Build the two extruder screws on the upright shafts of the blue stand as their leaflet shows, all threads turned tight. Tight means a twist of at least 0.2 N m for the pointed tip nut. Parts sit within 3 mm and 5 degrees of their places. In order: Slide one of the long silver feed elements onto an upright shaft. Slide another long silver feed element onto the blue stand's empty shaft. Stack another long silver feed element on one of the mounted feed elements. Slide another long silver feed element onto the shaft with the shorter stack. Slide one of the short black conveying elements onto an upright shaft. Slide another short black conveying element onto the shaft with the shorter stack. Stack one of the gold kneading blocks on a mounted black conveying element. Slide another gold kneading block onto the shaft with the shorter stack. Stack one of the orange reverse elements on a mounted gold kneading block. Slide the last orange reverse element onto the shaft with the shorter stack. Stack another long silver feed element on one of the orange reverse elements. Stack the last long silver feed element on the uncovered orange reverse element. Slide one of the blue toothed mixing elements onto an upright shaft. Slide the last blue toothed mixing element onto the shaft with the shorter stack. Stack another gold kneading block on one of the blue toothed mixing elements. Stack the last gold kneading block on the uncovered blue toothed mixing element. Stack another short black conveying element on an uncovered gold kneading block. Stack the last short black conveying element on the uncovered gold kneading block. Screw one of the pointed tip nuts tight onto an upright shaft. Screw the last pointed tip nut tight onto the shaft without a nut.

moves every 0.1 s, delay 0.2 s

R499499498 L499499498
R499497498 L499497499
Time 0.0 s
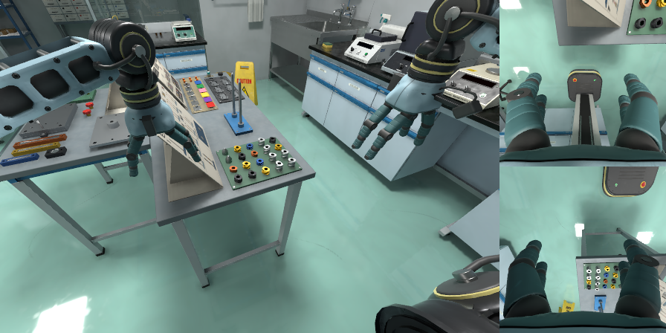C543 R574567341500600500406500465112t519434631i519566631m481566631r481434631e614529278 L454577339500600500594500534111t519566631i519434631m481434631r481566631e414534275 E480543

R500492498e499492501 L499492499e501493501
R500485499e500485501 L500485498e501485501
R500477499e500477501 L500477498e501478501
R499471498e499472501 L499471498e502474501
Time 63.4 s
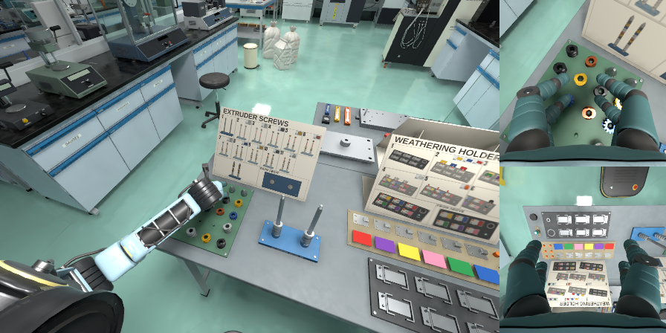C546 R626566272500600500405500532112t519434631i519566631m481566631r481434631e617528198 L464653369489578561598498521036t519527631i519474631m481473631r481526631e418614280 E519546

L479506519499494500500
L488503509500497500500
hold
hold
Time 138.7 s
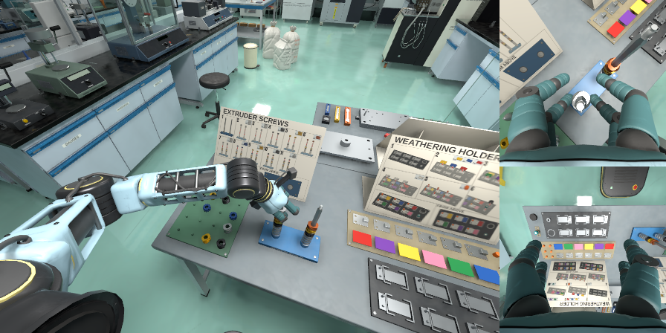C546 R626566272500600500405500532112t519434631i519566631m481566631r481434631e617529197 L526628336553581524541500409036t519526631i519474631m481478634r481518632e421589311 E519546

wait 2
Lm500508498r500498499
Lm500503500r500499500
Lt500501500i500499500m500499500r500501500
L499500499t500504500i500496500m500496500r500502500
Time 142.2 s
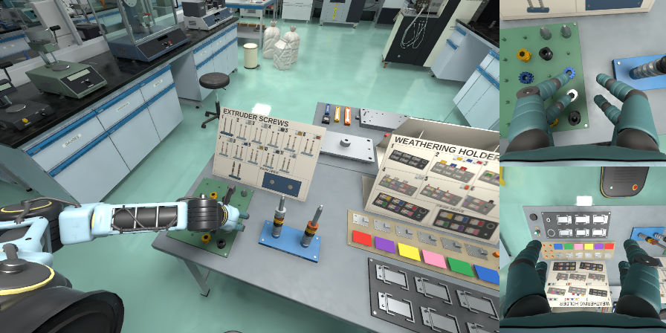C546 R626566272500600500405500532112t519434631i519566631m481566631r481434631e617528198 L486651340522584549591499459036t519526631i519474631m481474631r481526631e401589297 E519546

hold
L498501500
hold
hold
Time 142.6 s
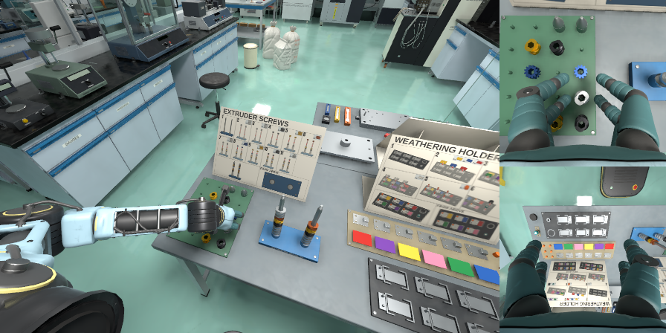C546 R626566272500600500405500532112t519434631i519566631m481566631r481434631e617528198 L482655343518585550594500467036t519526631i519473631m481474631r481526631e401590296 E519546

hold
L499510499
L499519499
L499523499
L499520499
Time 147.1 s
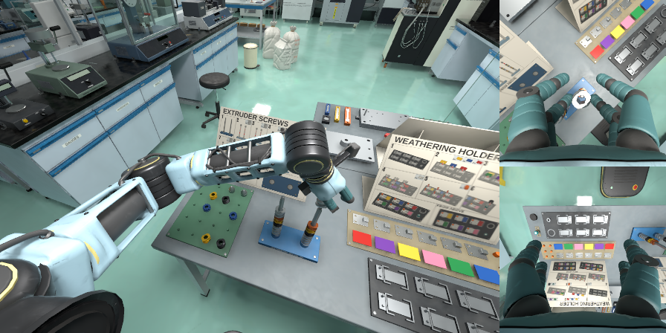C546 R626566272500600500405500532112t519434631i519566631m481566631r481434631e617528197 L549603328547585523544500410036t519526631i519473631m481478634r481518633e451583319 E519546

hold
L499502499500498499500
L500505498500496499500
L500509498
L500511499
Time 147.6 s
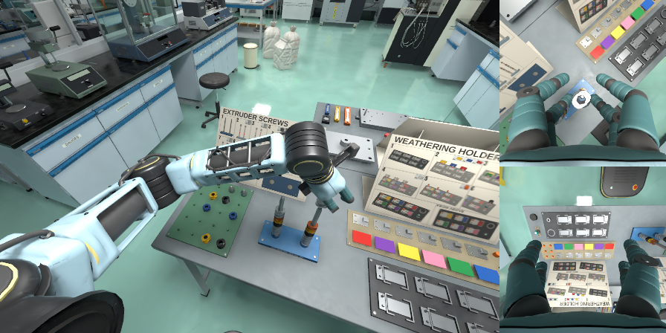C546 R626566272500600500405500532112t519434631i519566631m481566631r481434631e617528197 L549604328547585523545500411036t519526631i519473631m481478634r481518633e451583319 E519546

L499513500
L498513499501499500500
L498513499501496500500
L498513499500493500500
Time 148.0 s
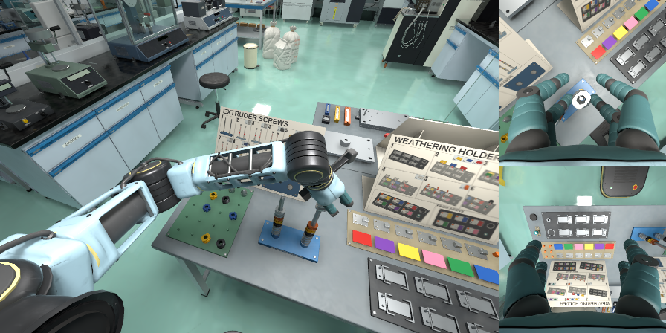C546 R626566272500600500405500532112t519434631i519566631m481566631r481434631e617528197 L550608328547585525547500412036t519526631i519473631m481478634r481518633e451585318 E519546

L499518499
L499525499500497500500e497508496
L499532500e495510495
L498537500e495511494
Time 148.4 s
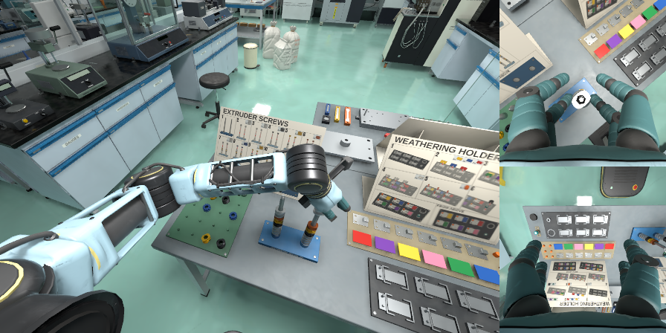C546 R626566271500600500405500532112t519434631i519566631m481566631r481434631e617528197 L549613328545585528552500415036t519526631i519473631m481477634r481518633e451588317 E519546

L498532500
L499524500
L499515499
L499508499
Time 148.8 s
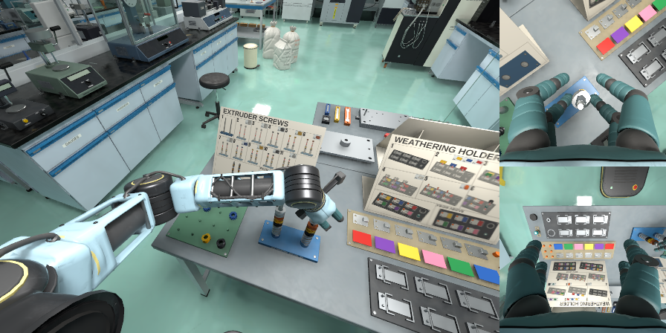C546 R626566272500600500405500532112t519434631i519566631m481566631r481434631e617528198 L549626328545585528553500415036t519526631i519473631m481477634r481518633e449592315 E519546

hold
hold
L499501500
hold
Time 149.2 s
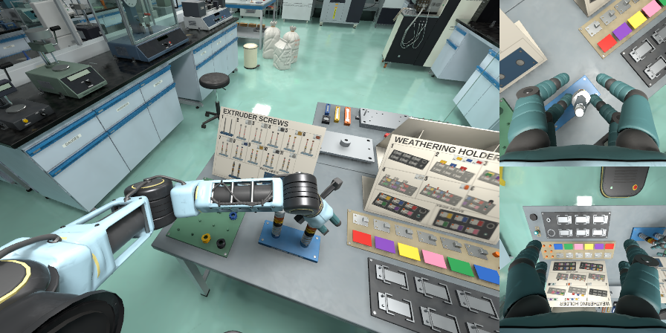C546 R626566272500600500405500532112t519434631i519566631m481566631r481434631e617528198 L550629328545585528553500415036t519526631i519473631m481477634r481518633e449593314 E519546

hold
Lm500506499r500499499
Lm500499500r500499500
Lt500502500i500498500m500498500r500502500
Lt500505500i500495500m500495500r500503500
Lt500507500i500493500m500488498r500512499
Lt500502500i500497500m500491497r500513498
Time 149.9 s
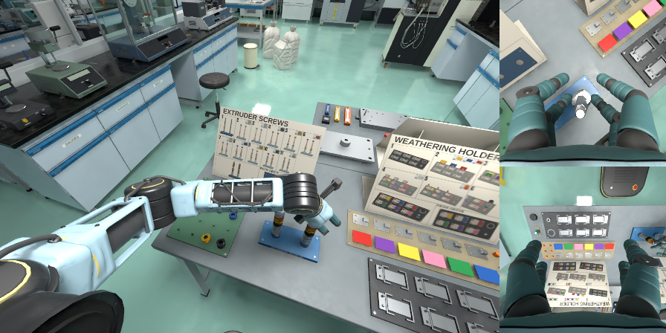C546 R626566272500600500405500532112t519434631i519566631m481566631r481434631e617528198 L549630328545585528553500415038t519527631i519473631m481476634r481520633e449593314 E519546

Lm500496498r500509499
Li500501500r500503499
Lm500502500
Lr500499500
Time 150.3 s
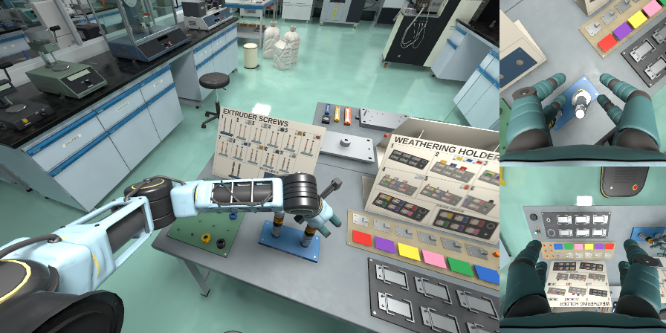C546 R626566272500600500405500532112t519434631i519566631m481566631r481434631e617528197 L549630328545585528553500415045t519531631i519469631m481468632r481531631e449593314 E519546

L498498499m500502499
L498498500
hold
L498499501
L498499501
hold
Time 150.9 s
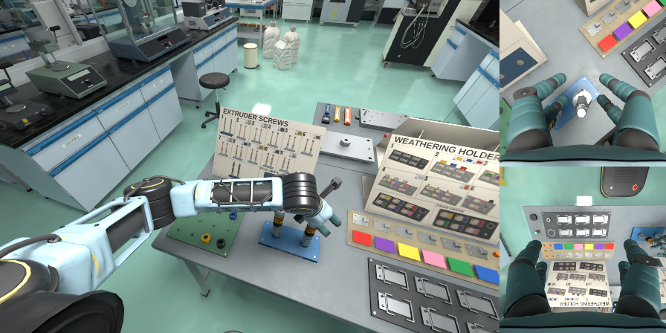C546 R626566272500600500405500532112t519434631i519566631m481566631r481434631e617528198 L549629328545585528553500415045t519531631i519469631m481470631r481531631e449593314 E519546

hold
hold
L491489493t500498500i500504499m500504500r500495499
L481480486t500490498i500516496m500516497r500483496
L465476477500498499500t500496500i500506499m500506499r500494499
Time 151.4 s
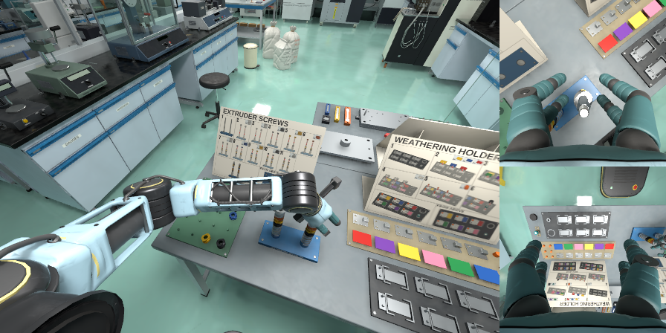C546 R626566272500600500405500532112t519434631i519566631m481566631r481434631e617528197 L549629329545585528553500415045t519531631i519469631m481470631r481531631e448593314 E519546

L451480473501495499500t500487497i500518495m500518495r500482495
L440490477501492499500t500502501i500495502m500494502r500506502e450499493
L435501486502491499500e442496488
L437513503502491499500e437492483
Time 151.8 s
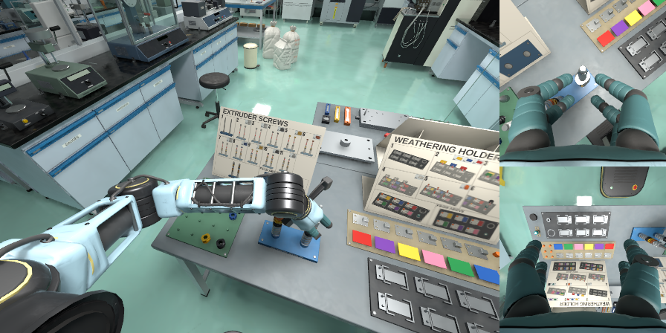C546 R626566272499600500405500532112t519434631i519566631m481566631r481434631e617528197 L538622322545584530555500417026t519523630i519480629m481481629r481519629e439593314 E519546

L440522518501491499500e437487479
L444527530501491499500m500498500r500502500
L447529536502491499500
L448530538502492499500
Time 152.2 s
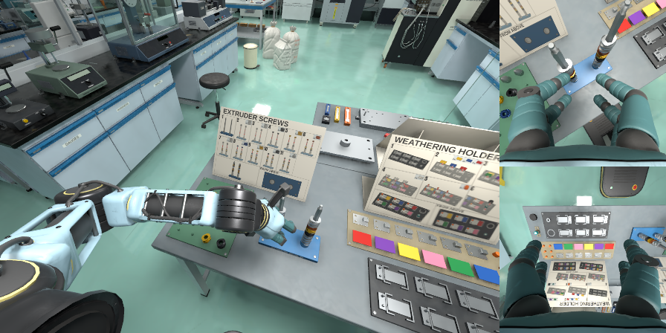C546 R626566272500600500405500532112t519434631i519566631m481566631r481434631e617529198 L516625322544582537564500423035t519526631i519474631m481474631r481526631e417590308 E519546

L449530538502492499500
L449530538502491498500
L449529539503491498500
L449529539503491498500
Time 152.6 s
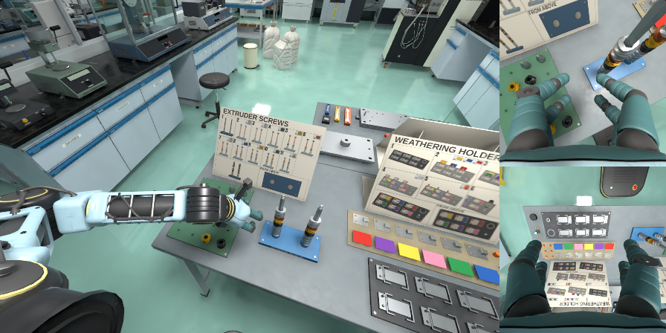C546 R626566272500600500405500532112t519434631i519566631m481566631r481434631e617528198 L497636336541581543572500431036t519526631i519474631m481473631r481526631e400584299 E519546

L450529538502491499500
L450529538502491499500e492490494
L451528537502491498500
L458523531502493498500
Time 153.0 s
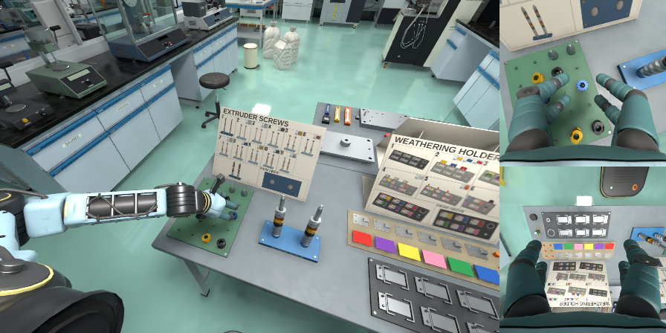C546 R626566272500600500405500532112t519434631i519566631m481566631r481434631e617528198 L479647350538579549579500439036t519526631i519474631m481473631r481526631e393578294 E519546

L468517523502495499500
L480510514501497500500
L489505508
hold
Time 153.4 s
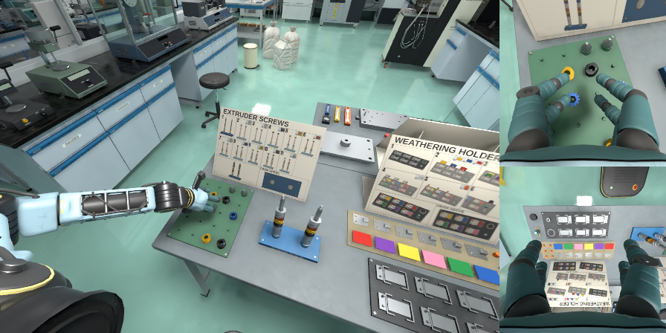C546 R626566272500600500405500532112t519434631i519566631m481566631r481434631e618529197 L464656362535577554584499446036t519526631i519474631m481473631r481526631e391577292 E519546

hold
hold
hold
hold
hold
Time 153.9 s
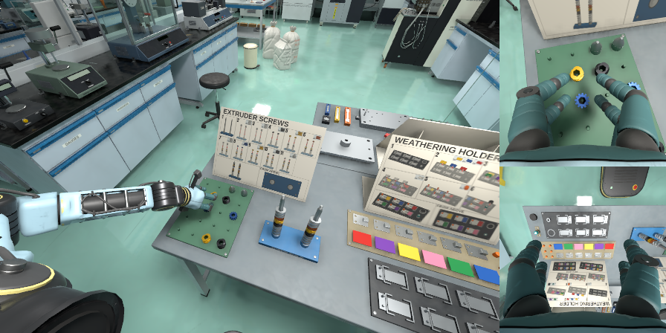C546 R626566272500600500405500532112t519434631i519566631m481566631r481434631e618529198 L461658365534577555585500448036t519526631i519474631m481473631r481526631e391577292 E519546

L501499499
hold
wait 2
L499510499
L499520498
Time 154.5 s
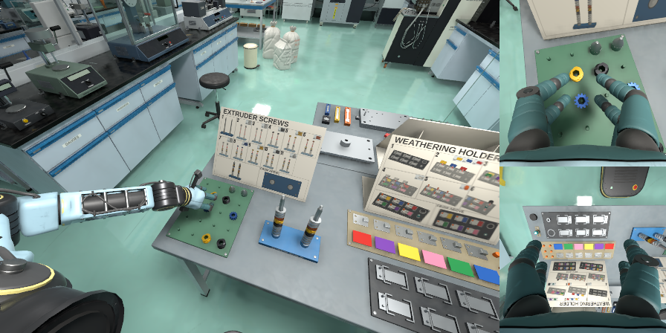C546 R626566272500600500405500532112t519434631i519566631m481566631r481434631e618529198 L461658365534577555585500448036t519526631i519474631m481473631r481526631e392577292 E519546

L499524498
L499520499
L500514499
L500508499
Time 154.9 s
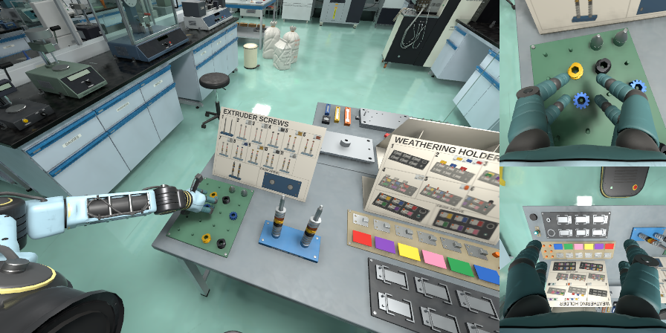C546 R626566272500600500405500532112t519434631i519566631m481566631r481434631e618529198 L461663364534577554585500448036t519526631i519474631m481473631r481526631e393580293 E519546

hold
hold
hold
Lm500508500r500492500
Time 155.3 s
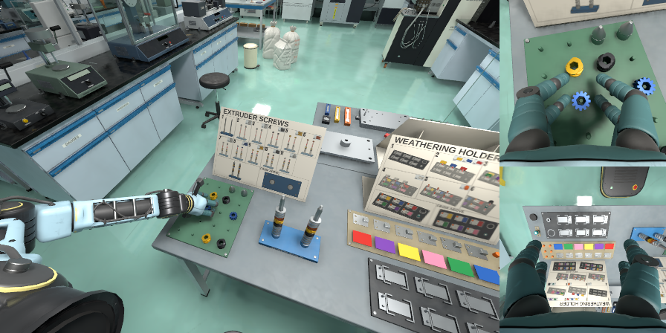C546 R626566272500600500405500532112t519434631i519566631m481566631r481434631e618529198 L461667364534577555585500448036t519526631i519474631m481473631r481526631e394583293 E519546

hold
Lm500508500r500492500
Lm500508500r500493500
Lm500509499r500491499
Lm500510499r500490499
Lr500489498
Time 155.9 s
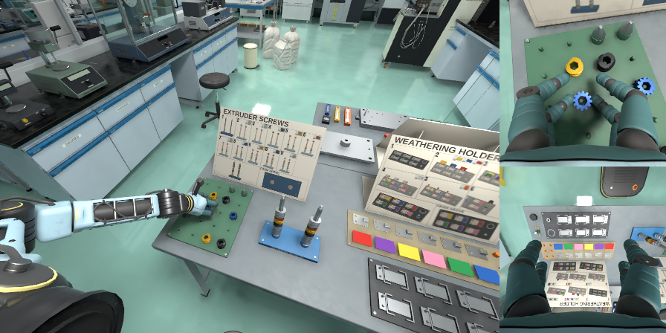C546 R626566272500600500405500532112t519434631i519566631m481566631r481434631e618529198 L461667364534577555585500448036t519526631i519474631m481479632r481521632e394583293 E519546

Lr500487496
Lr500486496
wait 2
L499494500
L500486499
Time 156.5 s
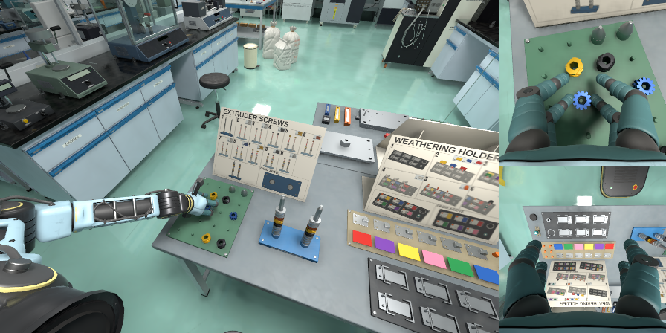C546 R626566272500600500405500532112t519434631i519566631m481566631r481434631e618529198 L461667364534577555585500448036t519526631i519474631m481479633r481519633e394583293 E519546

L503473498
L510462494
L522454489501502500500
L534451483500503500500
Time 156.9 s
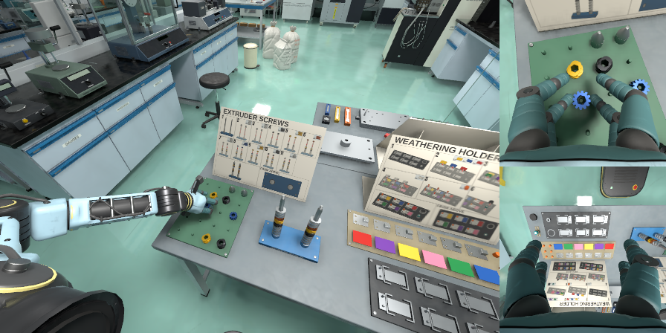C546 R626566272500600500405500532112t519434631i519566631m481566631r481434631e618529197 L462663364534577555585500448036t519526631i519474631m481478634r481518633e393580292 E519546

L543451480500504500500e503493509
L546453478500504500500
L548455477500504499500
L549455476500504499500
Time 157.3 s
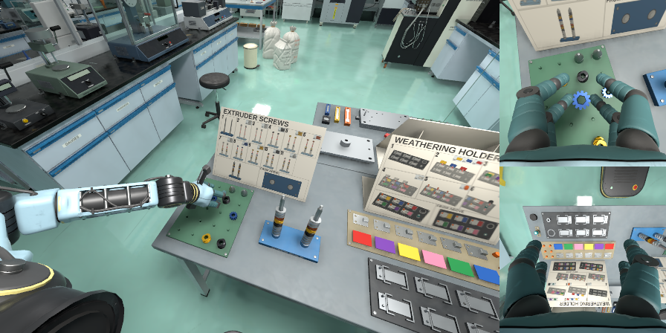C546 R626566272500600500405500532112t519434631i519566631m481566631r481434631e618529198 L472645359535577554584500445036t519526631i519474631m481478634r481518633e392576293 E519546

L549455476500504500500
L549455476500504500500
L549455477500504500500
L549456477499504499500e540509529
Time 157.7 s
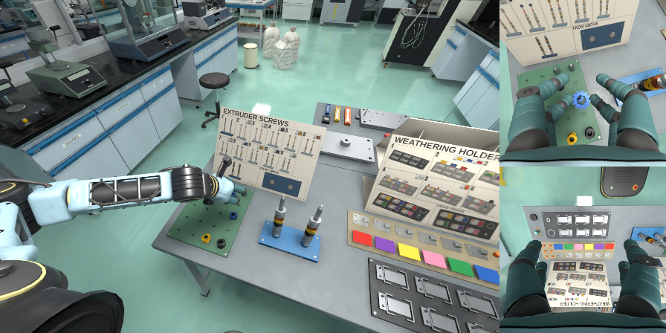C546 R626566272500600500405500532112t519434631i519566631m481566631r481434631e617528198 L490629351538576552581500441036t519526631i519474631m481478634r481518633e397578299 E519546

L550458477500504499500e545507530
L550462477500504500500e552504530
L546473479500504500500
L539484484500503500500
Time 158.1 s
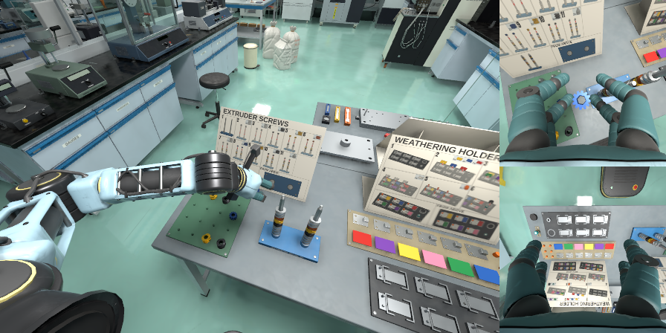C546 R626566272500600500405500532112t519434631i519566631m481566631r481434631e617528198 L508613343540576550578500438036t519526631i519474631m481478634r481518633e411582309 E519546

L525493490
L513498494
L504500497
hold
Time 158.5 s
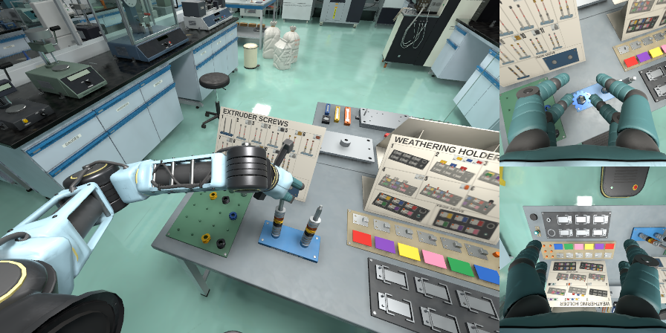C546 R626566272500600500405500532112t519434631i519566631m481566631r481434631e617528197 L523606337541577549576500435036t519526631i519474631m481478634r481518633e427584316 E519546

hold
hold
hold
hold
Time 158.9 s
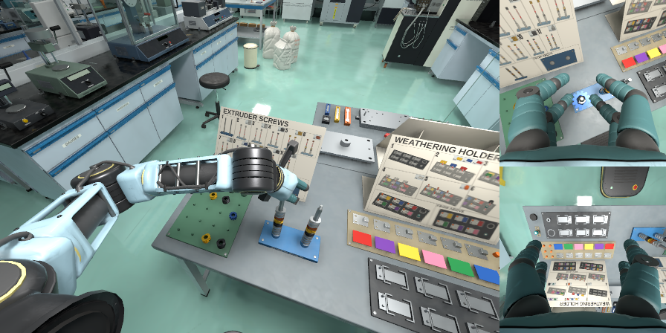C546 R626566272500600500405500532112t519434631i519566631m481566631r481434631e617529197 L525606336542577549576500435036t519526631i519474631m481478634r481518633e428584316 E519546

hold
L497499500
hold
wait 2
L500502500500499500500
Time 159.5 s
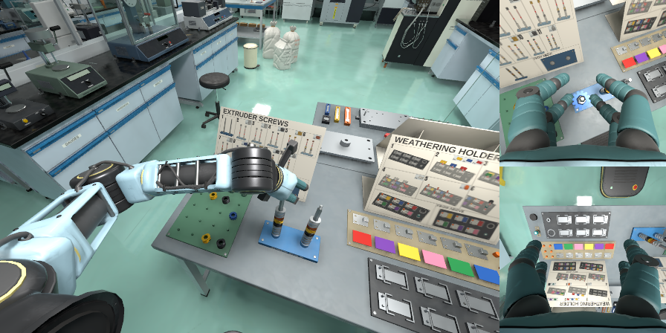C546 R626566272500600500405500532112t519434631i519566631m481566631r481434631e617529197 L524606337542577549576500435036t519526631i519474631m481478634r481518633e428584316 E519546

L501503500500498500500
L500504500500497500500
L499504500500497500500
L499507499
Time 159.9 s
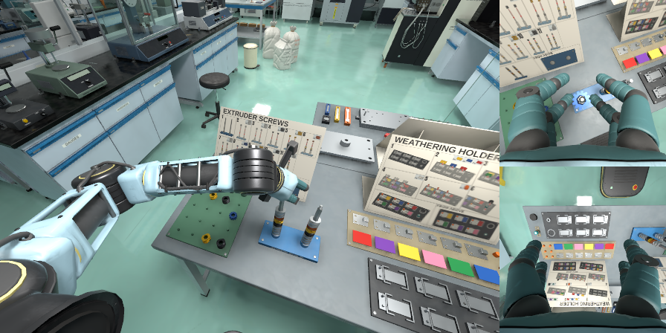C546 R626566272500600500405500532112t519434631i519566631m481566631r481434631e617529197 L525606337541577549577500436036t519526631i519474631m481478634r481518633e429585316 E519546

L499510499
L499512499
L498513499500499500500
L498513499500495500500
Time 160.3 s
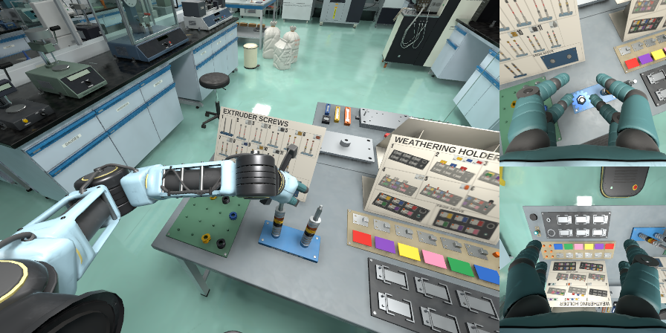C546 R626566272500600500405500532112t519434631i519566631m481566631r481434631e617529197 L525609337540577550578500438036t519526631i519474631m481478634r481518633e429586316 E519546

L498513499500492499500
L498519500500493500500
L498524500e500507496
L498524499e498506496
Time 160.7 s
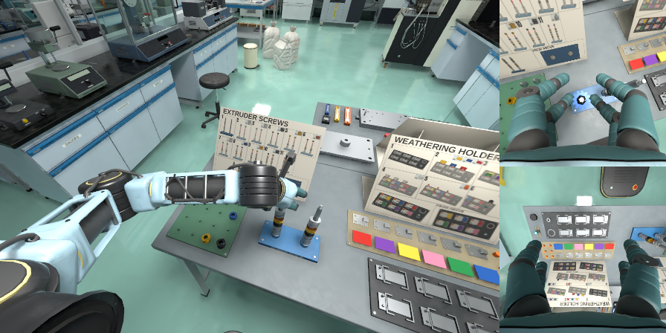C546 R626566272500600500405500532112t519434631i519566631m481566631r481434631e617529198 L525615337537577553582500443036t519526631i519474631m481478634r481518633e430589315 E519546

L498521499e497505496
L498515500
L498508500
L498503499
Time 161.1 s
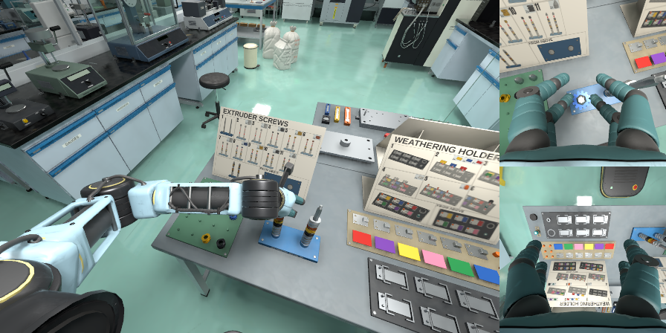C546 R626566272500600500405500532112t519434631i519566631m481566631r481434631e617529198 L525623337536577553583500444036t519526631i519474631m481478634r481519633e430591313 E519546

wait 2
Lm500506499r500498499
L498499500m500499500r500499500
Lt500502500i500498500m500498500r500502500
Lt500505500i500495500m500495500r500503500
Lt500507500i500493500m500488498r500512498
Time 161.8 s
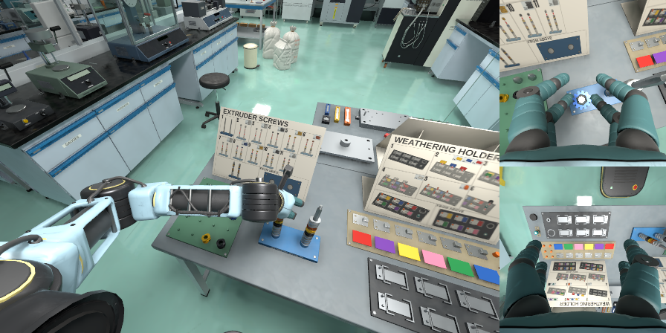C546 R626566272500600500405500532112t519434631i519566631m481566631r481434631e617529198 L525624337536577553583500444036t519526631i519474631m481478634r481520633e429592313 E519546

L499499499t500503500i500497500m500490498r500513498
Lm500495498r500508498
Lt500499500i500501500m500500498r500502499
Lt500499500
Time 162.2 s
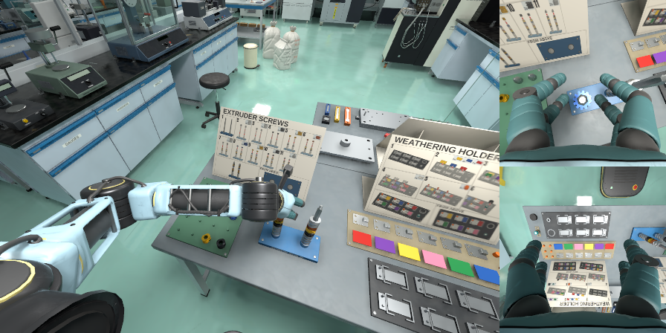C546 R626566272500600500405500532112t519434631i519566631m481566631r481434631e617529198 L525624337536577553583500444047t519532631i519469631m481469633r481529632e429592313 E519546

L494500494t500495500i500505500m500506499r500495500
L484500484m500505500
L469503476t500498500m500504500
L454507472t500490498i500516496m500515497r500485497e455494484
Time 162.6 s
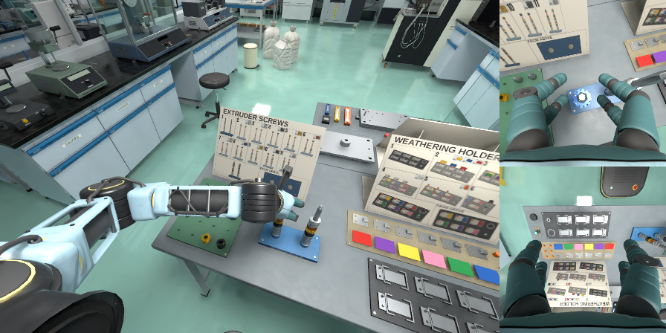C546 R626566272500600500405500532112t519434631i519566631m481566631r481434631e617529197 L524624336536577553583500444041t519529631i519471631m481471631r481530631e429592312 E519546

L446516485500499500500t500499500i500501500m500501500r500499500e446487480
L448526510500498500500e448482479
L454536531500497500500e459483480
L461542543500495500500e472488485
